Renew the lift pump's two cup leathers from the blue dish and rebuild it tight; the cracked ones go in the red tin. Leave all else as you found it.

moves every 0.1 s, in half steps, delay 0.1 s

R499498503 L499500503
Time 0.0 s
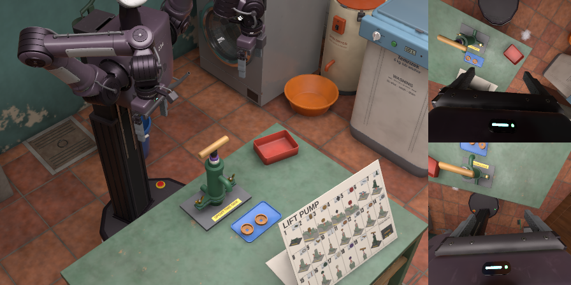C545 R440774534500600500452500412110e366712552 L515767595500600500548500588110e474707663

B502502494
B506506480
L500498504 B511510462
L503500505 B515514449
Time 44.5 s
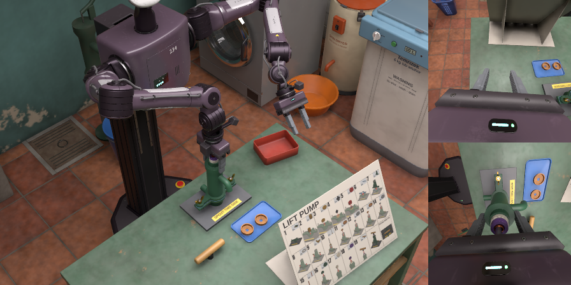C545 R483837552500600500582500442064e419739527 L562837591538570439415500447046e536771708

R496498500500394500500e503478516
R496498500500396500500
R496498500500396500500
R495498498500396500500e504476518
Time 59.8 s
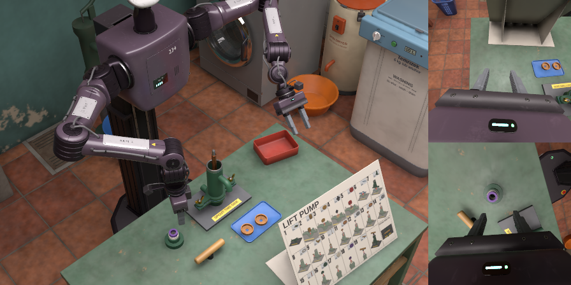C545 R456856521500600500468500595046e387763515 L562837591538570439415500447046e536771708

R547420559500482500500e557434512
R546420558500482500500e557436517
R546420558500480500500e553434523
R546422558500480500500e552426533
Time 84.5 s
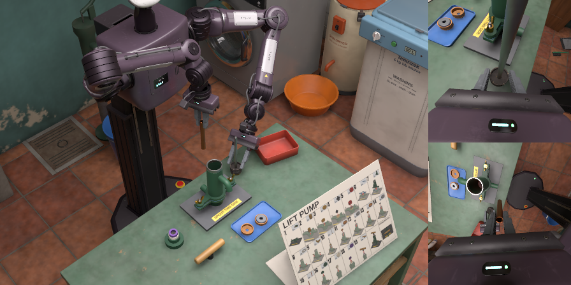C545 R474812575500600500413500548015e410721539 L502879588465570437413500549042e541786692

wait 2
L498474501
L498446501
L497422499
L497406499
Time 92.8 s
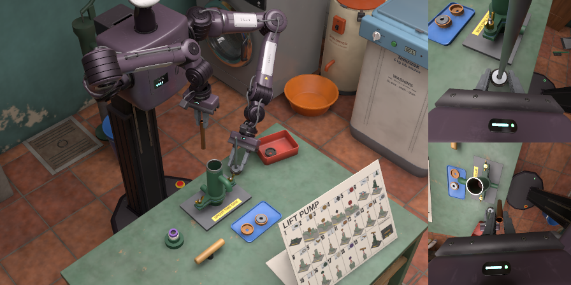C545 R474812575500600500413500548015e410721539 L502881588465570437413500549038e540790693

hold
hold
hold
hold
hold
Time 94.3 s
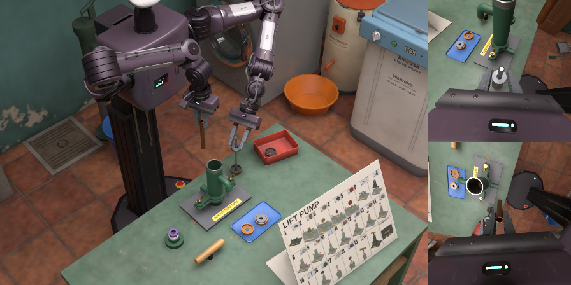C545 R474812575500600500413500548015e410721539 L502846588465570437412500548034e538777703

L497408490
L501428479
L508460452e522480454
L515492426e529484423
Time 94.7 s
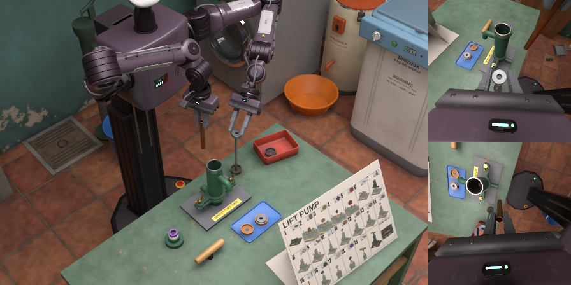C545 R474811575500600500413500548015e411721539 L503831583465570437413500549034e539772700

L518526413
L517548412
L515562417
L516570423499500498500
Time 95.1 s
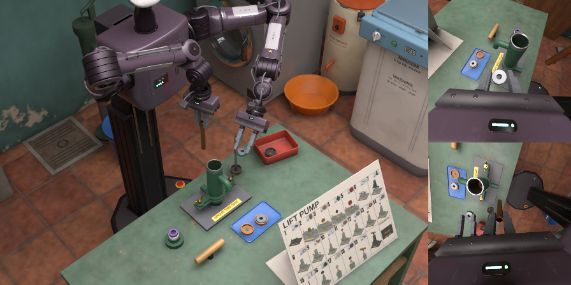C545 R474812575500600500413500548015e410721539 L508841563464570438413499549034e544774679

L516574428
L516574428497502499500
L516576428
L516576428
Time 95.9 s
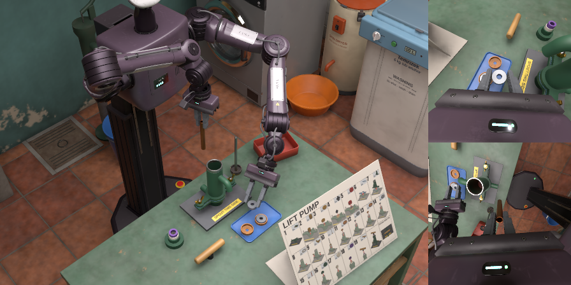C545 R474812574500600500413500548015e410721539 L515871532463570438414500551034e538791645

L504518485
L502510495
hold
hold
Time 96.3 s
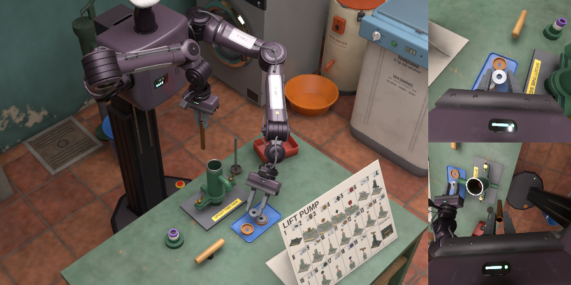C545 R474812575500600500413500548015e410721539 L516874530464570438414500550034e536792642

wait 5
L499498503
hold
L499498503
hold
hold
L486502480
L474506460
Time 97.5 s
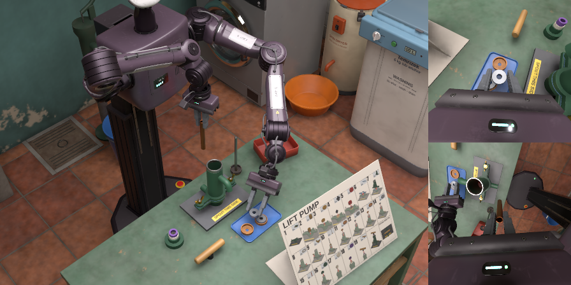C545 R474812575500600500413500548015e410721539 L515875528464569438414500550034e535793641

L470512452
L473516458
L481520476
L494522492
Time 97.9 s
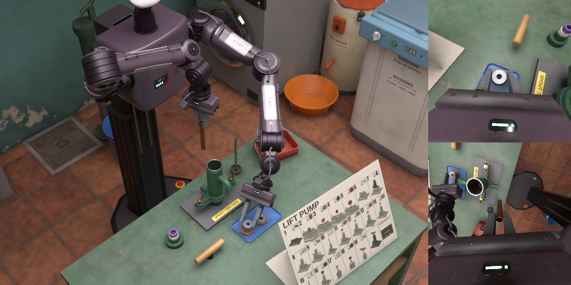C545 R474812574500600500413500548015e410721539 L509879519464570438414500550034e529796632

L499516503500502500500
L499510503500502500510
hold
L499500503
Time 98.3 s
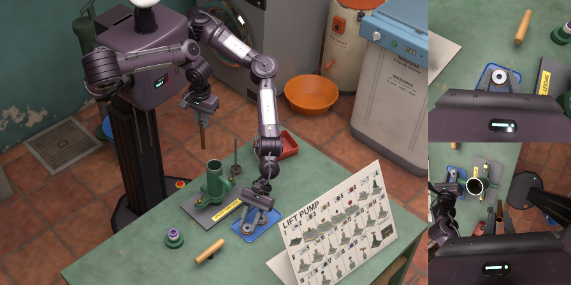C545 R474812575500600500413500548015e410721539 L509882519463570439414500551038e528798630

hold
hold
hold
L501478506500500500513
L504458513
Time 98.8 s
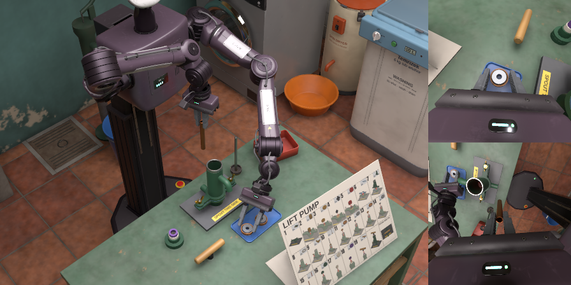C545 R474812574500600500413500548015e410721539 L509880519463570439414500551057e529797631

L515460535
L524474562500498500500
L532478580
L537480589
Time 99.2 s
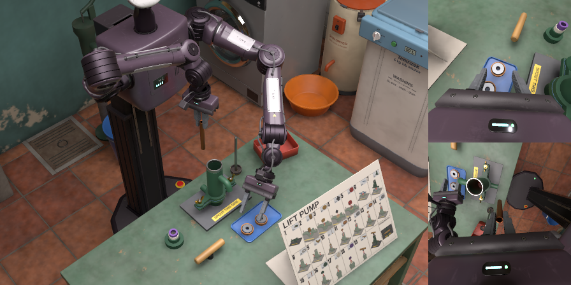C545 R474812575500600500413500548015e410721539 L515873531464570438413500550057e537792644

L535482594e533474582
L529486595
L522488596
L517492599500500500500
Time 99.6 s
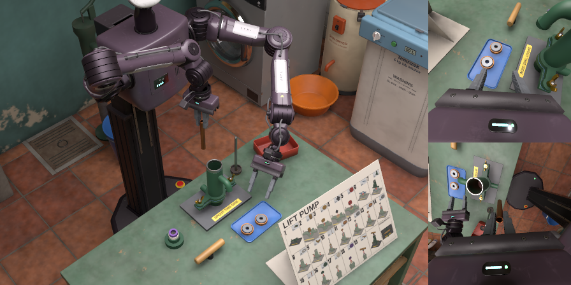C545 R474812575500600500413500548015e410721539 L522870552464570438413500550057e543787664

L511494599
L503496601
L496498600501500502500
L490502598
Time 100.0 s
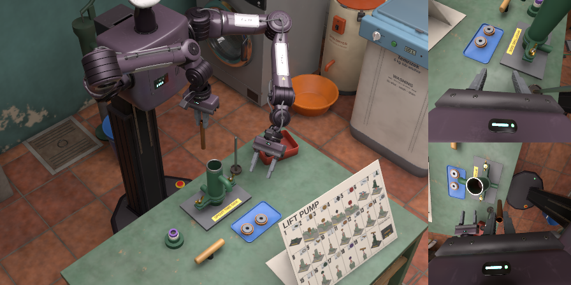C545 R474812575500600500413500548015e410721539 L523869574465570437413500549057e543784685

L478508596500498500500
L464514586
L449518569
L443522552e486502531
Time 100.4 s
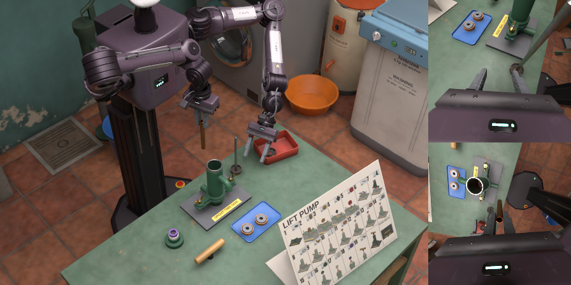C545 R474812575500600500413500548015e410721539 L516872593465569437413501548057e538783702

L451520533e494502514
L467512514
L478506506
L487504504
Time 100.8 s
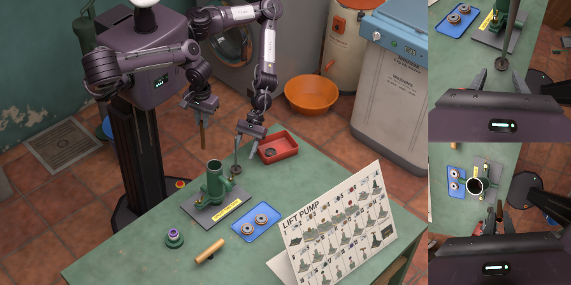C545 R474812575500600500413500548015e410722539 L508876598465569437413500549057e537784704

hold
hold
hold
hold
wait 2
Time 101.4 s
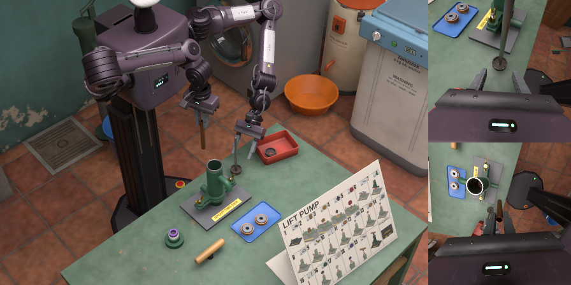C545 R474812575500600500413500548015e410721539 L508876598465569437413500549057e537784704

hold
L497500499
hold
L496498500
hold
L497498499
L496500497
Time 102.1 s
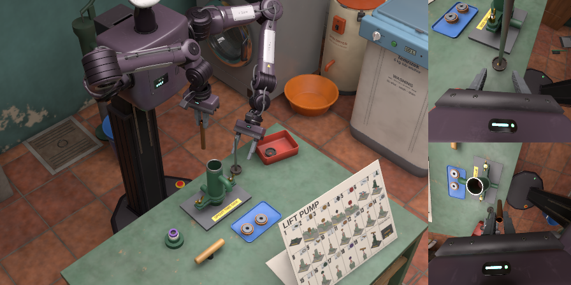C545 R474812575500600500413500548015e410721539 L508876598465569437413500549057e537784704

L489508487
L482516473
L478520464
L476522465
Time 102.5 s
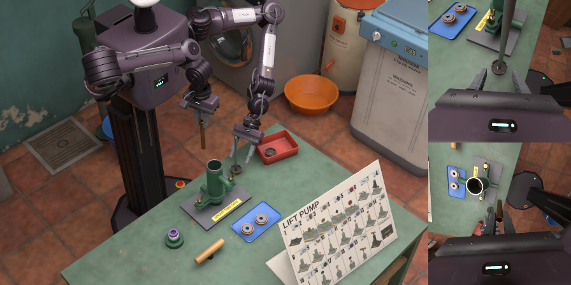C545 R474812575500600500413500548015e410721539 L505879593465569437413500549057e539787698

L482516473
L488510484
L491504491
L496502495
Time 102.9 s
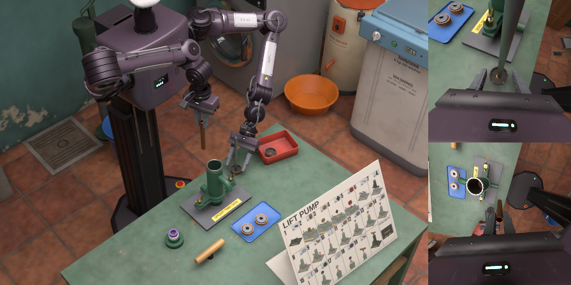C545 R474812575500600500413500548015e410721539 L502882588465569437413500549057e540790692

hold
L497500499
L497500499502500499471
hold
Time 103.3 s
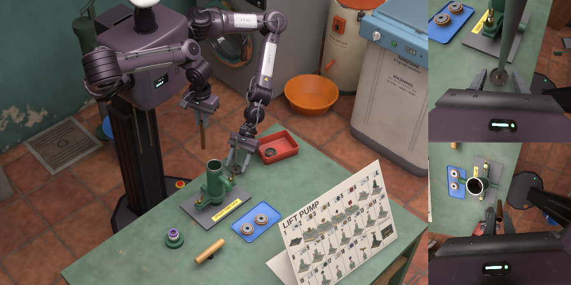C545 R474812575500600500413500548015e410721539 L502883588465570437413500549057e541790692

L498498501500500500500
hold
hold
hold
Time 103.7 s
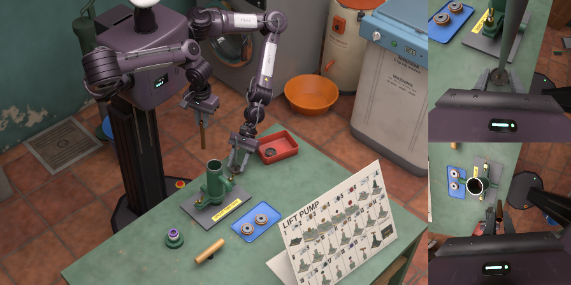C545 R474812575500600500413500548015e410721539 L502883588465570437413500549043e541790692

hold
hold
L497474499
L497444499
L498418501
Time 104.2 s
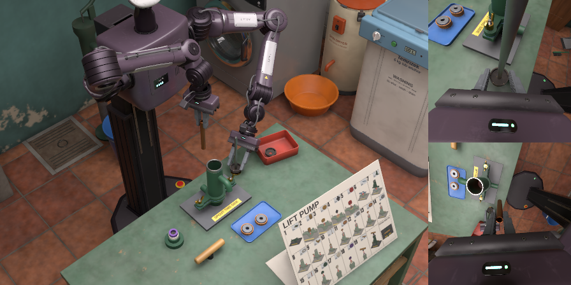C545 R474812575500600500413500548015e410721539 L502877588465570437413500549043e540787694

L496400500e497456526
L496392500
L497392499
L497394499
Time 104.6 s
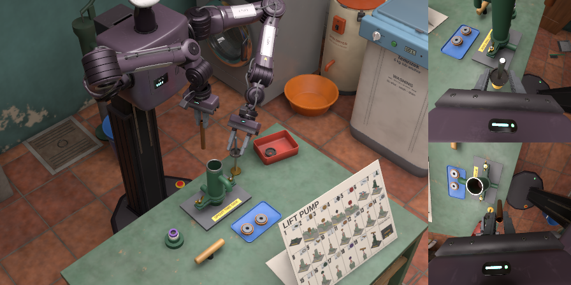C545 R474812575500600500413500548015e410721539 L502854588466570437413500548043e539779701

L497396499
L501410502
L504430503500500500500
L511456504498492501500
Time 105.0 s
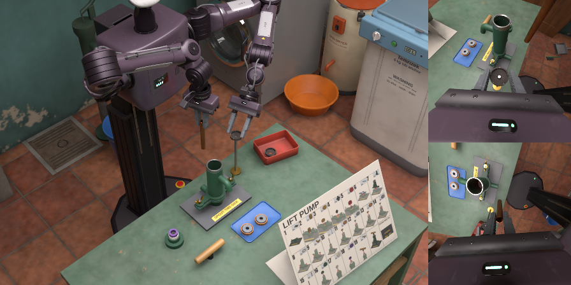C545 R474812575500600500413500548015e410721539 L503834589466570437412500548043e537773706

L517480507500484500500
L531494514500474500500
L543500519500468500500
L545510523500470500500
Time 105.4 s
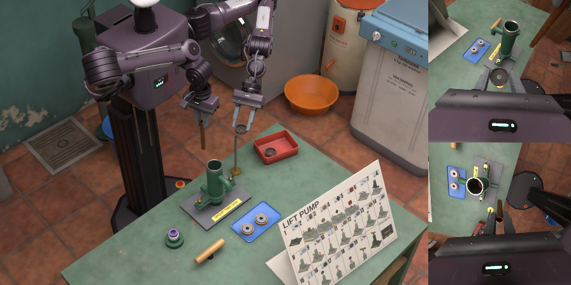C545 R474812575500600500413500548015e410721539 L510832592477570432405500532043e533774713

L540518523500476500500
L532518515500476500500
L525516510499474498500
L523520511501470497500
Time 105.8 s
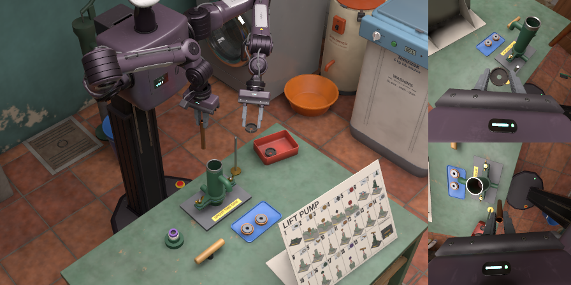C545 R474812575500600500413500548015e410721539 L518836595491569429401500513043e528776719

L527522514502466499500
L530526516500464500500
L535530516500464500500
L536532518500464500500
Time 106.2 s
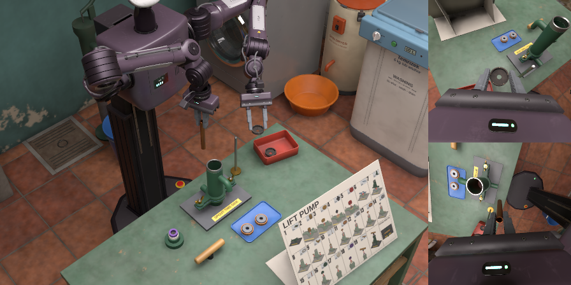C545 R474812575500600500413500548015e410721539 L525842599510570429401500486043e526777721

L536534520499464498500
L535536521499464498500
L535534521500464500500
L535534521500464500500
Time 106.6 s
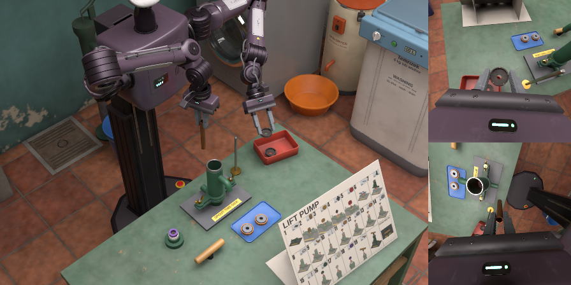C545 R474812575500600500413500548015e410721539 L534850603529570435409499459043e526778721

L535536521501464497500
L533536522502464499500
L533534522500464500500e519506471
L536534523499464498500e522504472
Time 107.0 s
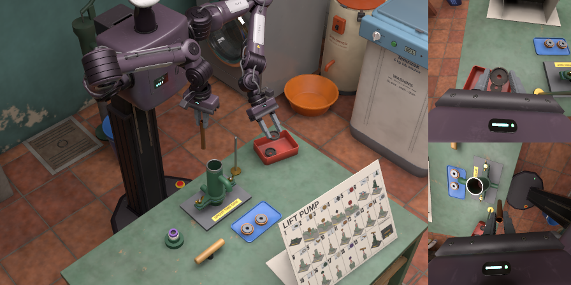C545 R474812575500600500413500548015e410721539 L542859608546570446424500435043e530780717

L536534523499464498500
L529536524500464500500
L528530520500468500500
L521522516500476500500
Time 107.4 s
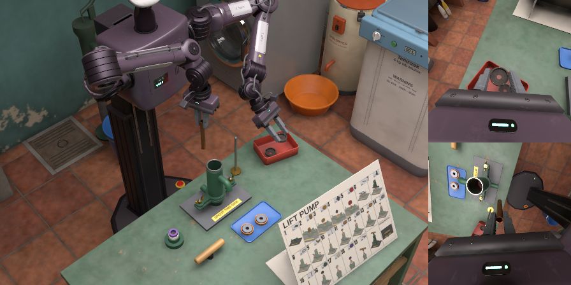C545 R474812575500600500413500548015e410721539 L550866613559570459444500417043e534782711

L512516512502484499500
L508508507502490499500
L502504504500494500500
hold
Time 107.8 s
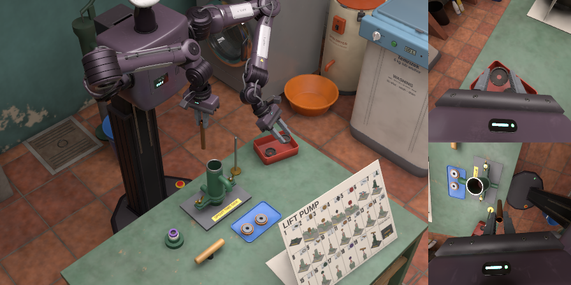C545 R474812575500600500413500548015e410721539 L552869614563570465451500413043e535783708

hold
L498498501
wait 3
L496518502
L497538504
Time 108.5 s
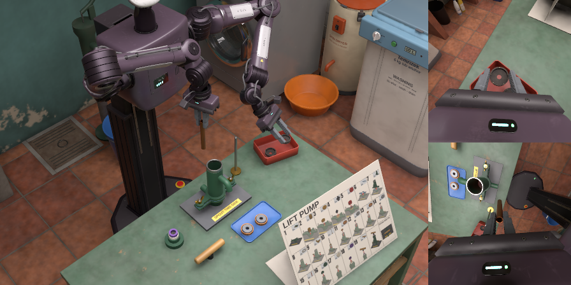C545 R474812575500600500413500548015e410721539 L553869614563570465452500412043e535784708

L499548503
L498548501
L496538500
L496526500
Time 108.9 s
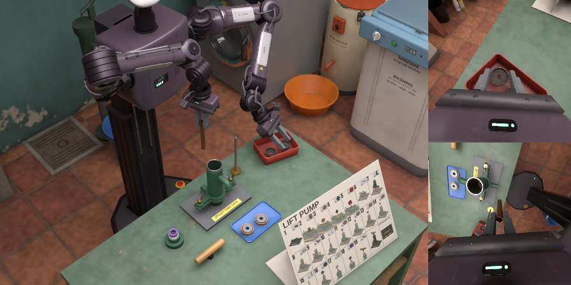C545 R474812575500600500413500548015e410721539 L553880615563570465452500412043e537787703

L496516500
L496508502499500498510e499510498
L498502501499500498508
hold
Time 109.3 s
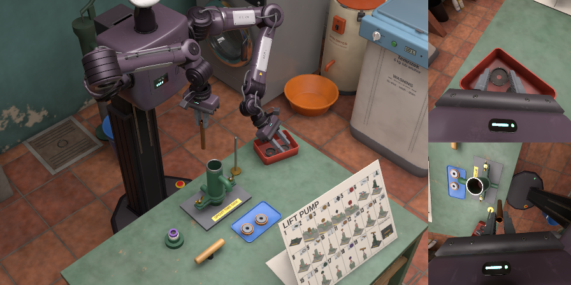C545 R474812575500600500413500548015e410721539 L552884615563569465452500412043e537789702

hold
hold
hold
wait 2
L496474500
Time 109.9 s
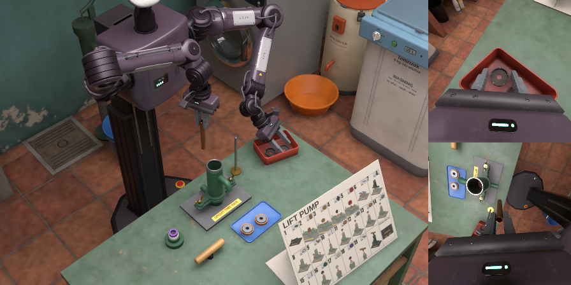C545 R474812575500600500413500548015e410721539 L553884615563569465452500412051e537789701

L496448500
L497436499
L496438495502502499507
L493458486500508500500
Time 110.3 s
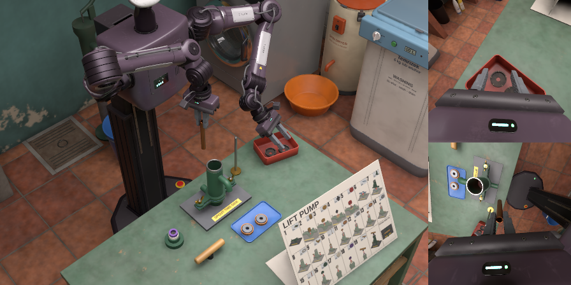C545 R474812575500600500413500548015e410721539 L552873614563569465451500413051e535785708

L489482474500514500500
L483496455500522500500
L475500439500530500500
L469502433500534500500
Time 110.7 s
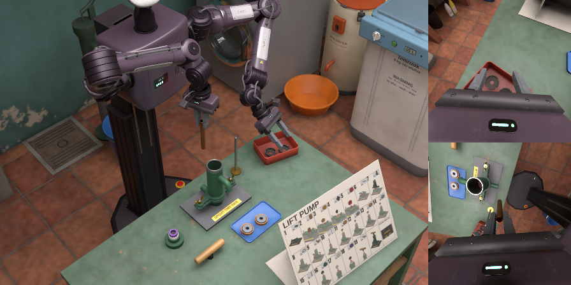C545 R474812575500600500413500548015e410721539 L550869606557569457440500420058e536785705

L468502431500536500500
L468504431500536500500e516504456
L467504432500534500500e518500451
L467502432500534500500
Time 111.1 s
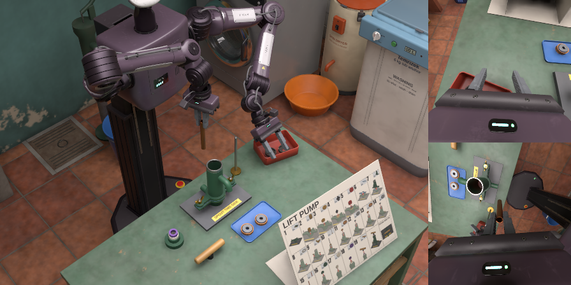C545 R474812575500600500413500548015e410721539 L543870591544570443421500439058e540786696

L468502431500536500500
L468504431500536500500
L467504434500534500500
L467502434498534501500
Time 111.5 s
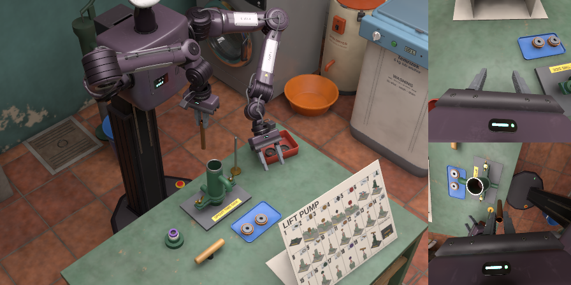C545 R474812575500600500413500548015e410721539 L536872575527570434407501463058e543787685

L468502435500536500500
L467502436500536500500
L466502434500536500500e503500438
L468502435500536500500e501496433
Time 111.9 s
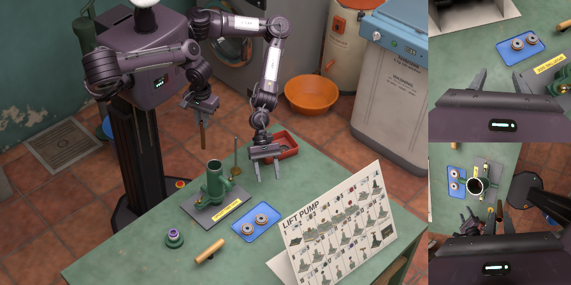C545 R474812575500600500413500548015e410721539 L530873561508570429401500489058e544788673

L468502435500534500500
L467504436500534500500
L467504438500534500500
L467502438500536500500
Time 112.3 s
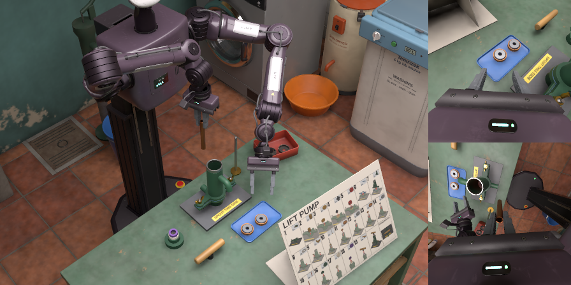C545 R474812575500600500413500548015e410721539 L523874546489570429401500516058e542788658

L467502438500536500500
L469502442500532500500
L473502449500528500500
L480500463500522500500
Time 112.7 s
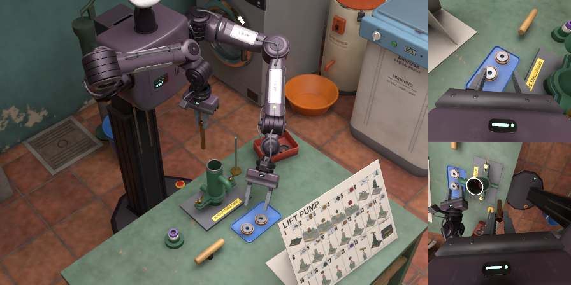C545 R474812575500600500413500548015e410721539 L516875532470570435409500541058e537789643

L487498478500514500500
L492498488499508498500
L496500495499504498500
L499500498500502500500
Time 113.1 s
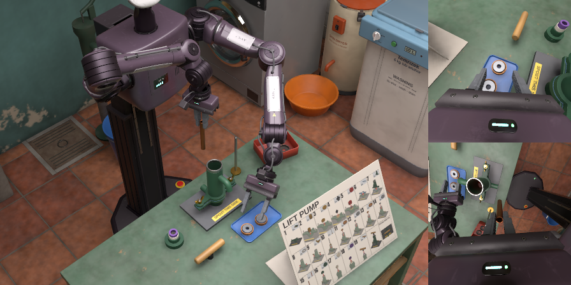C545 R474812575500600500413500548015e410721539 L514875527464570438414500550058e535789638

hold
hold
hold
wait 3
L499498503
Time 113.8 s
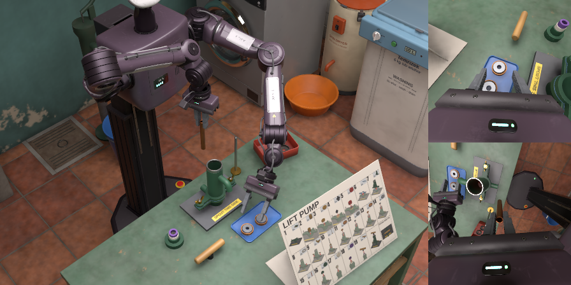C545 R474812575500600500413500548015e410721539 L514875527464570438414500551058e535789637

L500498504
hold
hold
hold
L488512484
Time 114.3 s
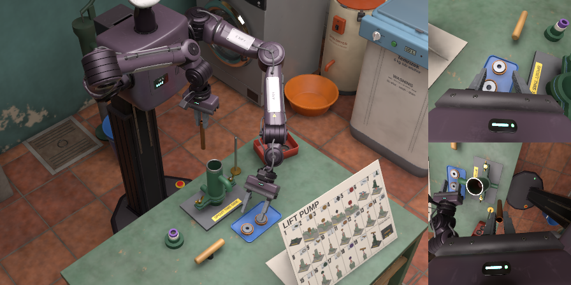C545 R474812575500600500413500548015e410721539 L514875527464570438414500551058e535789638

L477526467
L475530468
L484526477
L489518487
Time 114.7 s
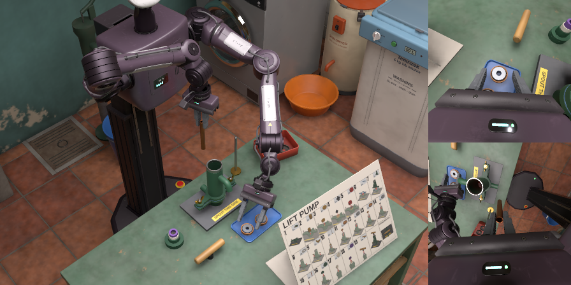C545 R474812574500600500413500548015e410721539 L510882520463570439414500551058e529794630

L496508495
L498504501
hold
hold
